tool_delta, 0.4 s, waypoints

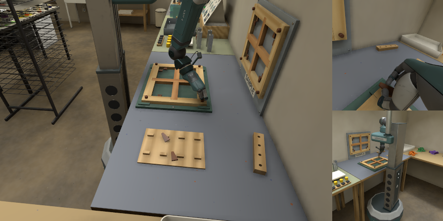R 176 516 755, 41 91 10, 24 0 -97, 5, tips 18 31 107, 18 57 109, 7 45 63. Base. Camera 1366, 1 62 79, 100 -1 0

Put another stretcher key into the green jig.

R499500502500500500495t498503497i501492495m500500500
